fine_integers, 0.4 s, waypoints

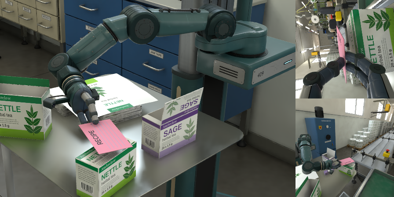R 92 -626 128, 93 -31 -20, -19 6 -98, 0, tips 0 -6 121, 10 6 123, -10 6 123. Camera 870 -1244 666, -63 64 -43, 70 71 3
9221,-62618,12770,-11620,16110,-13216,0,0,-575,12144,967,559,12254,-967,565,12256

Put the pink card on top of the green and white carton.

9408,-62681,12016,-11445,16167,-13295,0,0,422,11637,967,-207,11893,-967,-198,11896
